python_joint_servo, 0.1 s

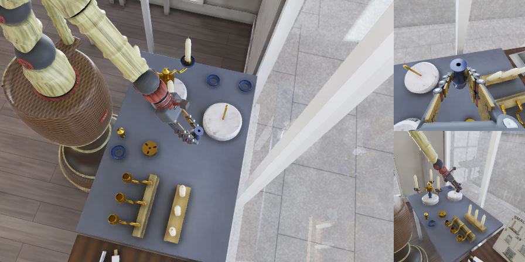R joints -1 6 22 120 -145 8 -36, 633 -9 232, 63 -7 -77, -1 -100 8, 40. Torso joints 243. Camera 762 -411 1247, -11 38 -92, 92 39 5
arm.servo_j([-0.021, 0.111, 0.376, 2.086, -2.535, 0.141, -0.625])
arm.gripper.move(0.040)
torso.move(0.243)

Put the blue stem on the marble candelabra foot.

arm.servo_j([-0.043, 0.042, 0.394, 2.002, -2.533, -0.038, -0.745])
arm.gripper.move(0.032)
